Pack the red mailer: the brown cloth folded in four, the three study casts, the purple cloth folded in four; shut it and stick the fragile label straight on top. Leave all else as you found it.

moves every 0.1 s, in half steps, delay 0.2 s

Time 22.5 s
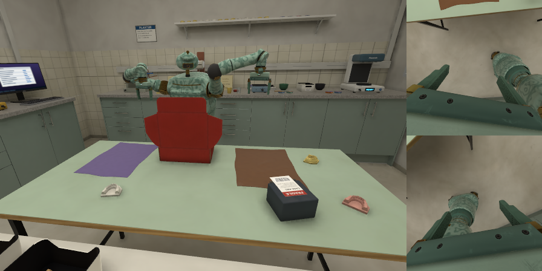C520 R389563630499600501410499543110e344524683 L590547571501600500410500544110e520512565

hold
R500492502e502488506 L500494502
R502480504e509466513 L502480504e504490502
R502468504e511450515 L502470504e506482504
R502470502e511452513 L502470502e504482504
R498482498e507468507 L500482500e502492502
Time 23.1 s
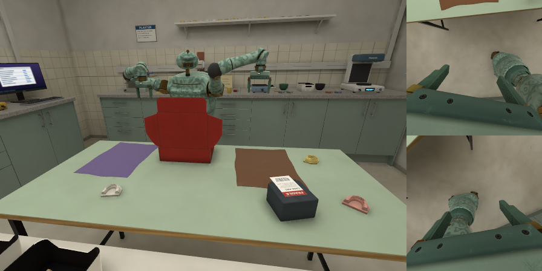C520 R389561630500600501410499543110e344521684 L590544571501600500410501544110e520511566

R498496496e502488504 L498496496e500502498
hold
hold
hold
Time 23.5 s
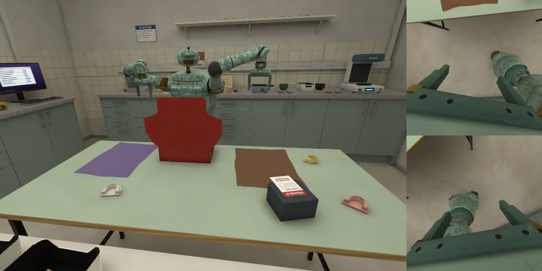C520 R389558629500600501410499543110e346514686 L589541571501600500410500544110e520509566

hold
B501502501
B503507503
B507513506
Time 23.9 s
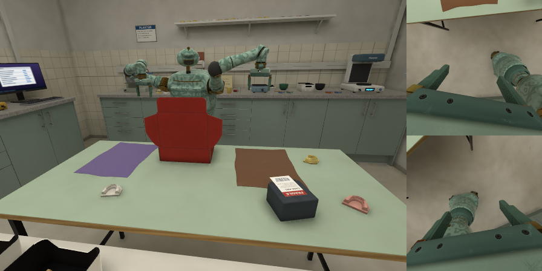C520 R389558630500600501410499543110e346514686 L590541571501600500410500544110e520509566

B510520510
B513527513
B516534515
B519539518
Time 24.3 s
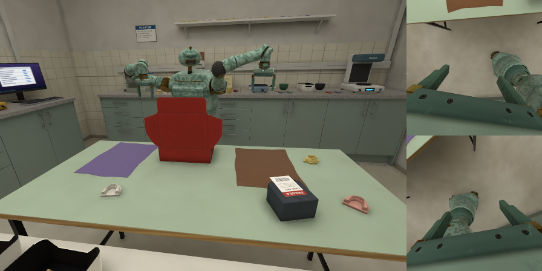C520 R394558622500600501409499541110e350514679 L596541568501600500409501542110e526509562

B521543521
B523547523
B524551524
B525554525
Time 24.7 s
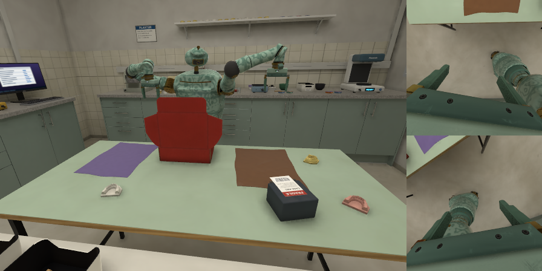C520 R410558602500600501407499536110e361514658 L615541559501600500407501536110e543509550

B526555525
B526556526
B526556526
B526555526
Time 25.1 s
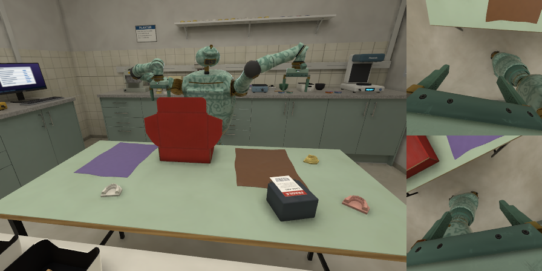C520 R433558577499600501404499529110e379514629 L640541550501600500404500529110e569509536

B525553525
B524550523
B522546521
B520541520
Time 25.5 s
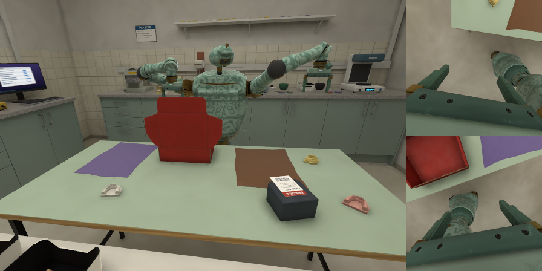C520 R455558556499600501403499522110e401514601 L663541543500600500403500523110e597509523

B518536518
B515531515
B512525511
B509518508
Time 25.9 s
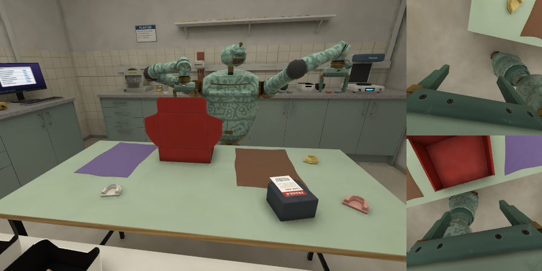C520 R477558537499600501401499516110e418514581 L686541538500600500401500516110e619509514

B506512506
hold
hold
hold
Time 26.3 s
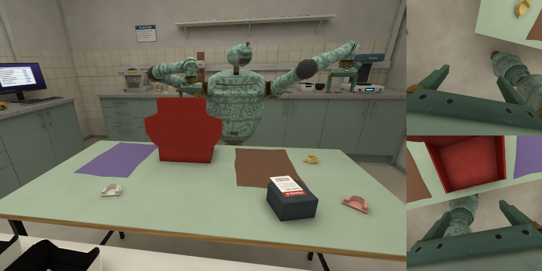C520 R485558531499600501401499514110e427514572 L694541536500600500401500514110e629509511

R498500502
hold
hold
hold
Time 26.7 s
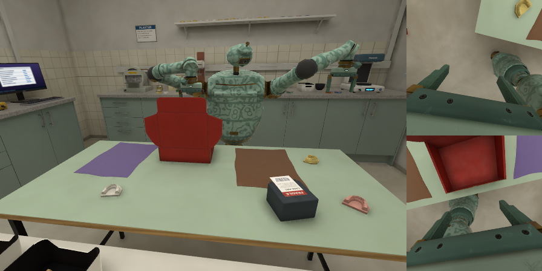C520 R485558531499600501401499514110e427514572 L694541536501600500401500514110e629509510

hold
hold
L502500504502500500500
L505498508504498498500
L507498511506496496500
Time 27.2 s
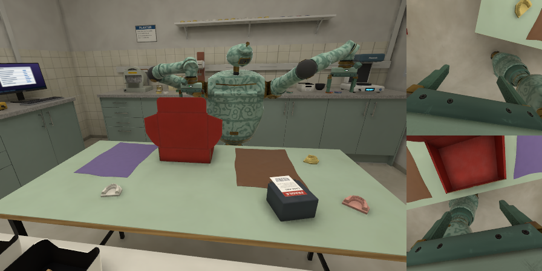C520 R485558531499600501401499514110e427514572 L694541536501600500401500514110e630509510

L509496515507496493500
L512496519511494491500
L514494523513492489500
L516492525517492487500
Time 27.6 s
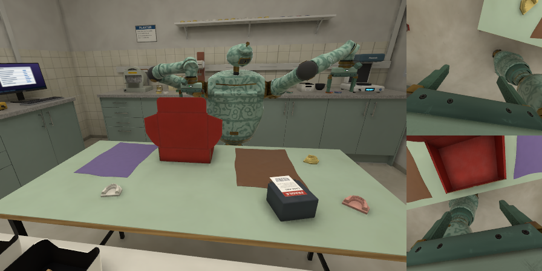C520 R485558531499600501401499514110e427514572 L695541539503600504401503512110e630511510

L516488529519492486500
L517484533523490484500
L517478535524490480500
L517472537528490478500e521556490
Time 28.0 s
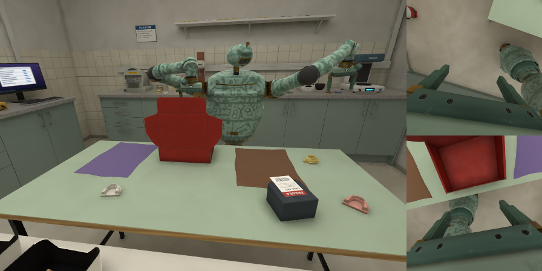C520 R485558531499600501401499514110e427514572 L698539543511598515401510508110e632517508

L517466537530488475500
L515460535534488473500
L513452531536488471500
L508444527540490469500e526572502
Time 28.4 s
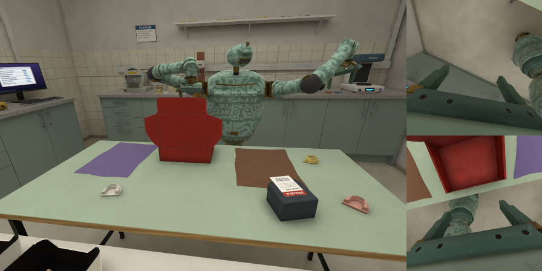C520 R485558531499600501401499514110e427514572 L702533551525589537403525503110e636528506

L504436520541490465500e529576506
L497428510545492462500e529578512
L490422499549492462500e530578518
L481420486551494460500e532578523
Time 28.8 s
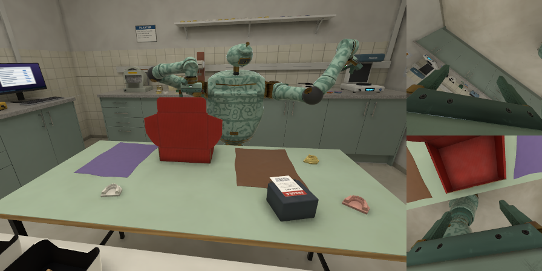C520 R485558531499600501401499514110e427514572 L703521556539567563412546505110e641542506

L473420468553496456500e532580527
L464420451556498453500e535578535
L454426431560502453500e538576543
L445436414562504453500e538572551
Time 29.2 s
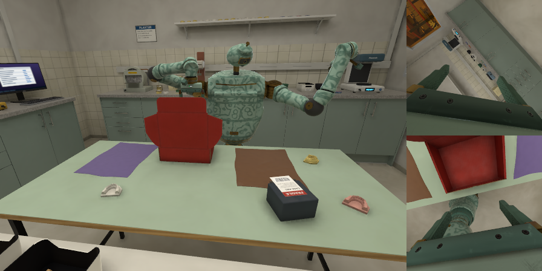C520 R485558531499600501401499514110e427514572 L699504553550526583428566523110e648559510

L435452395566506452500e539568557
L424472378570508450500e541564565
L415498362572512450500e542558571
L404526351576512450500e544550575
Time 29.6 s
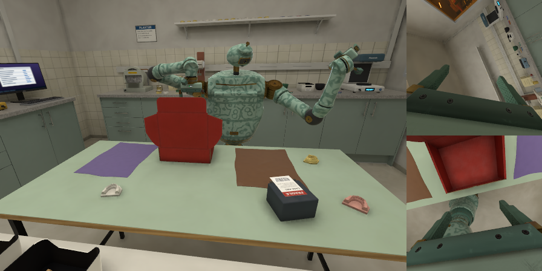C520 R485558531499600500401499514110e427514572 L688491534552468580454568557110e655574521

L369552350588498443500e547540582
L294574362592452422500e551522582
L239594397570404402500e550500566
L231624424531374387500e544486547
